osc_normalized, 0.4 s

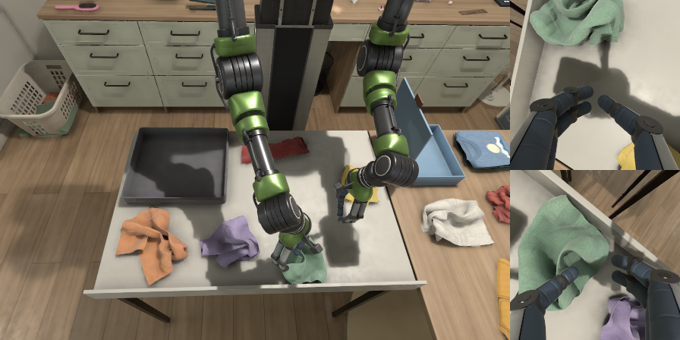R 592 -46 73, 32 -1 -95, 63 -75 22, 41, tips 0 -30 145, 12 29 147, -12 29 146. L 475 123 87, 34 -20 -92, -93 -24 -29, 6, tips 0 12 146, 12 -11 147, -12 -11 147. Base. Camera 828 -177 868, -55 5 -83, 4 100 3

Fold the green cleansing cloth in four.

[0.021, 0.032, -0.010, 0.102, 0.015, -0.368, 0.34, 0.000, 0.000, 0.000, 0.000, 0.000, 0.000, 0.000, 0.000, 0.000, 0.000, 0.000, 0.000, 0.000, 0.000, 0.000, 0.90, 0.000, 0.000, 0.000, 0.000, 0.000, 0.000, 0.000, 0.000, 0.000, 0.000, 0.000, 0.000]
